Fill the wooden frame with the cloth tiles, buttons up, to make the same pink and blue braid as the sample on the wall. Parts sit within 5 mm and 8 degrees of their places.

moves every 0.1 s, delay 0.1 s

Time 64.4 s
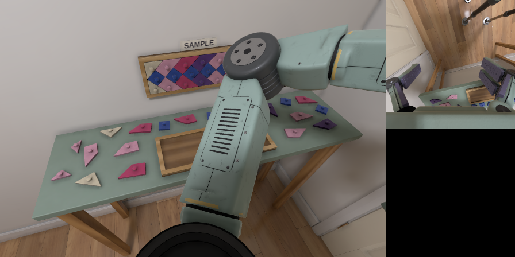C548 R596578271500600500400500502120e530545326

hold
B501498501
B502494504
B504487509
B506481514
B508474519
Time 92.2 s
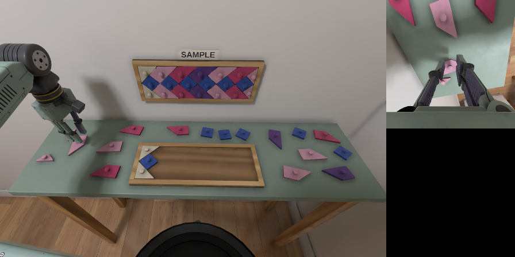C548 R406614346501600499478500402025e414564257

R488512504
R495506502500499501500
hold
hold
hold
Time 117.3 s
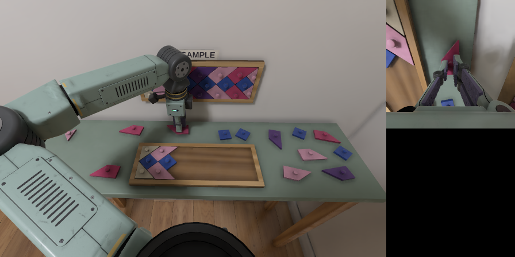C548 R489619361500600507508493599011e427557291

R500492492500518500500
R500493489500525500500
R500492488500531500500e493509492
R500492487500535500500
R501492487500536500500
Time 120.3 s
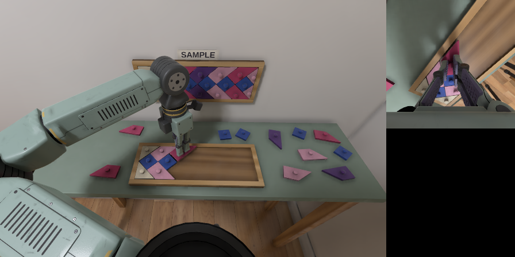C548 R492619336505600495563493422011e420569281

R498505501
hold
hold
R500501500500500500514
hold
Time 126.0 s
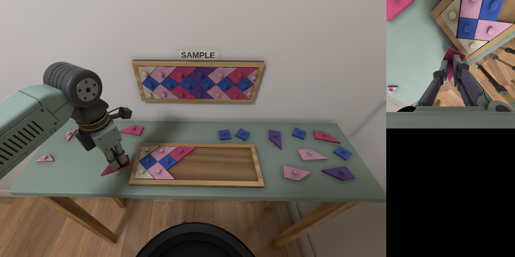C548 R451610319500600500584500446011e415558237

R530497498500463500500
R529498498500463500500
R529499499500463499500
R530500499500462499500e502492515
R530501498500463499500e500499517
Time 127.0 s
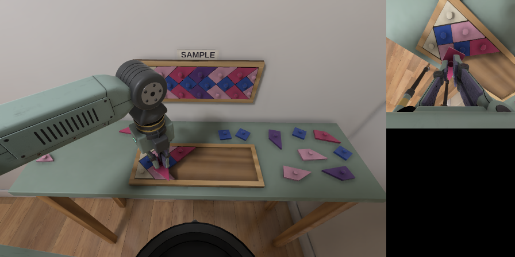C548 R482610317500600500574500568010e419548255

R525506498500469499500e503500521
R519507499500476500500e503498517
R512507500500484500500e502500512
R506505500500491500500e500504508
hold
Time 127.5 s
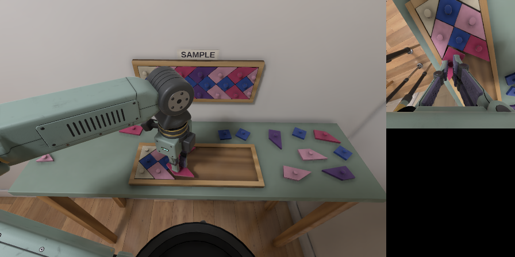C548 R492613317500600500539500592010e420548263

R500500500500499500500
R500500500
hold
R500504500500499500500
R501511501500497500500
R500514501500497500500
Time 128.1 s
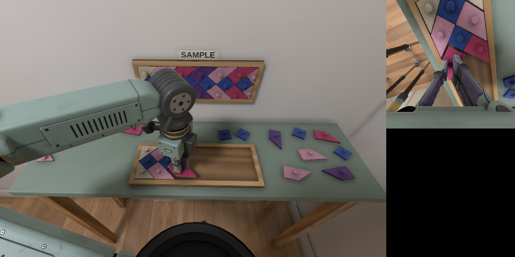C548 R492615317500600500536500593010e420548264

R498511500
R497507499
R498505499
R499503499
hold
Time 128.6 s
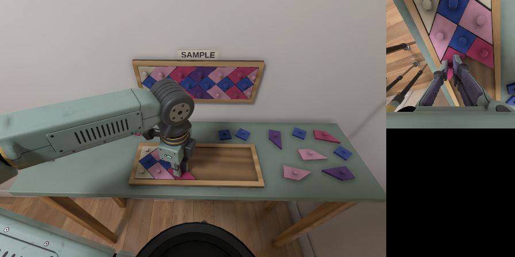C548 R491619317500600500534500594010e419550264

hold
R500500500500500500515
hold
hold
hold
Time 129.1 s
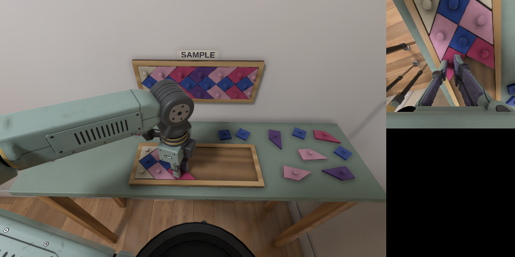C548 R491619317500600500534500594021e419550263

hold
hold
R500496500
R500489500
R503483503
R510481510
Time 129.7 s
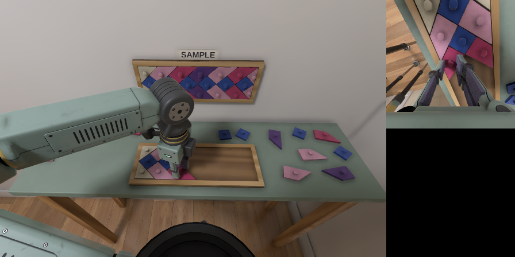C548 R491616317500600500534500594025e420548263

R519482519500501500500e508501532
R528486528500502500500e512509549
R533492534500503500500e519505555
R536496536500503500500
R536499536500503500500
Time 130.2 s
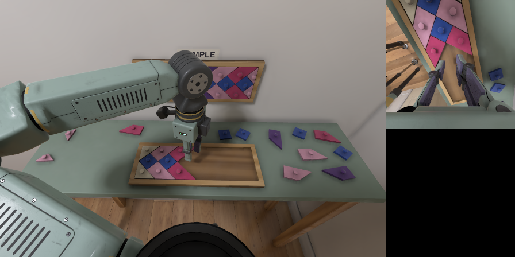C548 R504609330500600500537501593025e428548286

R535501536501503500500
R536504537501503500500
R536506536501503499500
R533509533501503499500
R529512530501503499500
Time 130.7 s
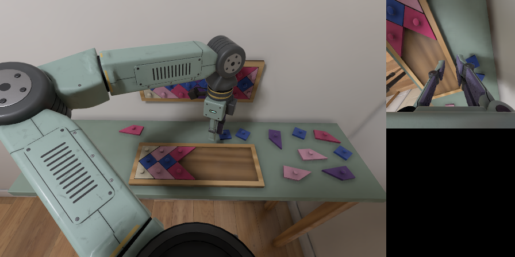C548 R522611348500600499541501591025e444547307

R522514523501502500500
R514514515501501500500
R506510508501501500500e505509508
R502505503
hold
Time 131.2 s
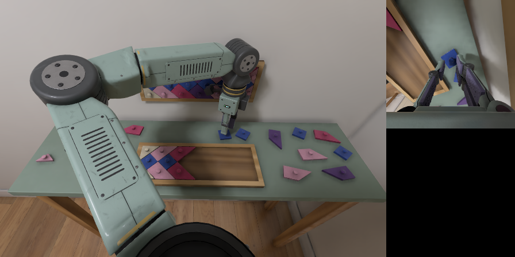C548 R530617357500600500544501590025e451551315

hold
R500506499
R500512499
R500514499
R499511500
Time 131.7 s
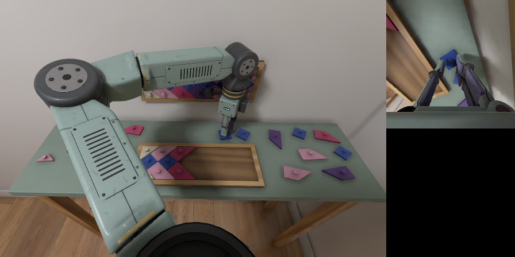C548 R530620357500600500544500590025e450553315

R499506500
hold
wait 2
R500500500500500500475
hold
hold
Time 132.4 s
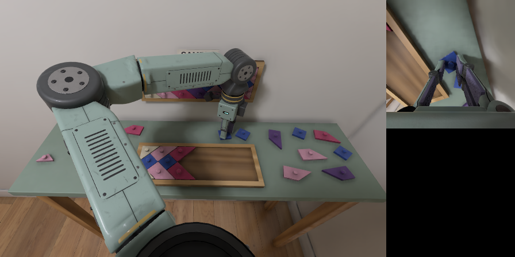C548 R530622357500600500544500590023e450553315

hold
hold
hold
hold
hold
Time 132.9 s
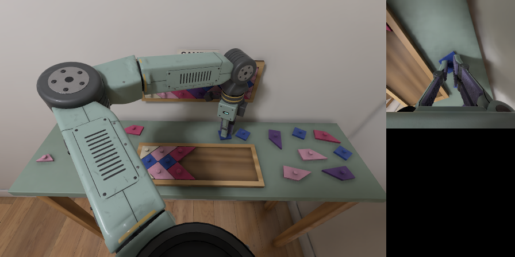C548 R530622357500600500544500590011e450553315

R500496500
R500490500
R498482498500503500500
R493477493500508500500
R484476485500514500500
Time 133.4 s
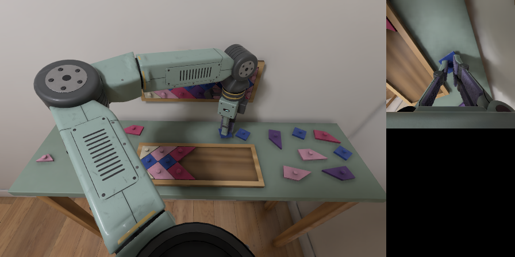C548 R529617356500600500547500588010e449551313

R474479476500521500500
R466485469500526500500
R463492466499529500500
R462497465499530500500
R463501466499530500500e467520464
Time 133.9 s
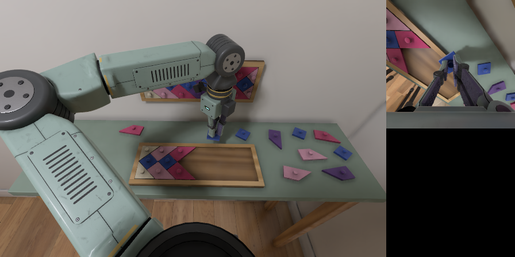C548 R515609342501600501579499562010e433552297

R465505467499529501500
R468508471499526501500
R475510478499520501500
R483510485499513500500
R491509491499508500500
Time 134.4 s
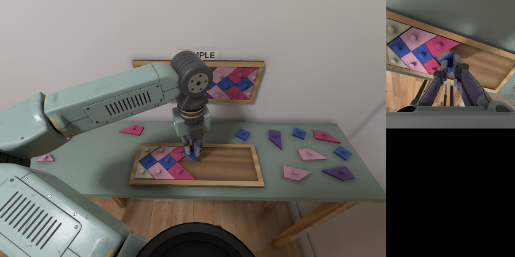C548 R499612328500600500597500523010e421562281

hold
hold
hold
R500509500
R500517500501500500500
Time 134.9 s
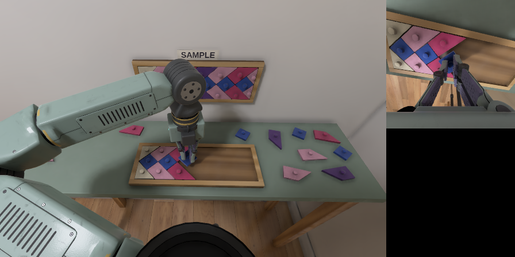C548 R498614326500600500598500518010e420563280

R499516500
R498509500
R497505500
R498504500
hold
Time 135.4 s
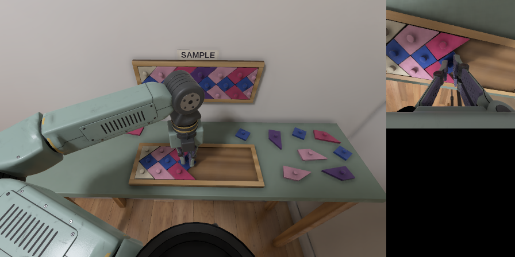C548 R497620326500600500598500518010e420566279

hold
hold
R500500500500500500514
hold
hold
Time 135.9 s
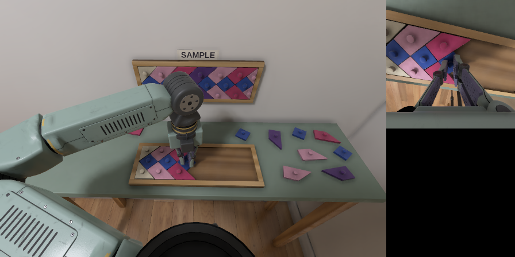C548 R497620326500600500598500518017e420566279

hold
hold
hold
R500496500
R500489500
R506484500
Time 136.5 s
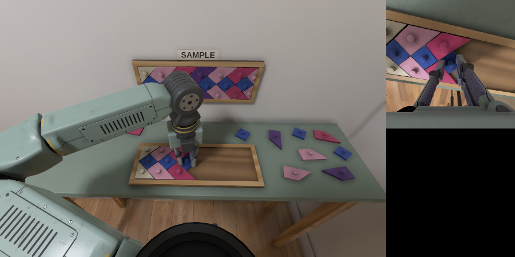C548 R497618326500600500598500518025e420565279

R517483499
R532485498500501501500
R545488497e525484541
R552491496500502500500
R554494496
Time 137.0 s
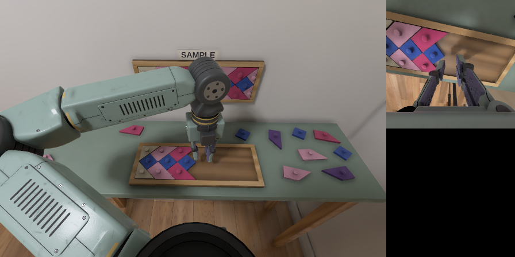C548 R514611325499600501599501517025e430557294

R553496496500502499500
R555497496
R555498496500502499500
R555498496e549491536
R555499496500501499500
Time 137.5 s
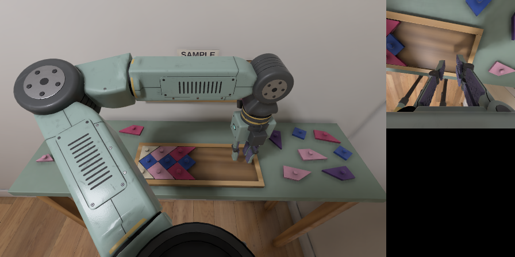C548 R542609323500600500599500514025e452549315

R554500496500501499500
R555501496500502500500
R555501496500502500500e555506526
R554501497500502499500e554518525
R554502497e554514519
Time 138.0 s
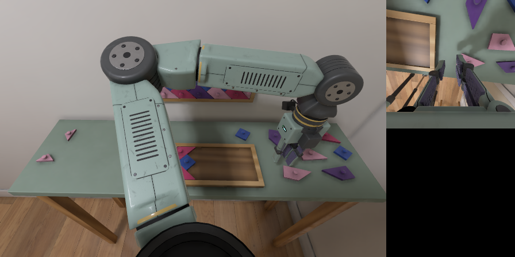C548 R570610321499600500599501511025e480550329

R554503496500501499500e554504511
R553504496501502499500e553501506
R553505496
R554506497500502499500
R552507497
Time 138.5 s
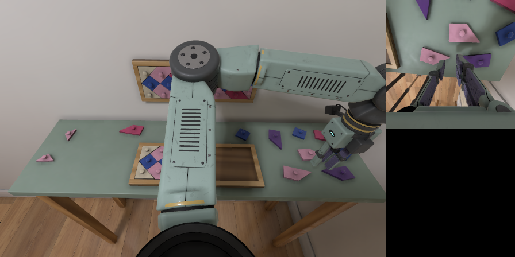C548 R598612319500600500600500508025e508552333

R546508497
R534509498501501499500
R523510499
R513509500
hold
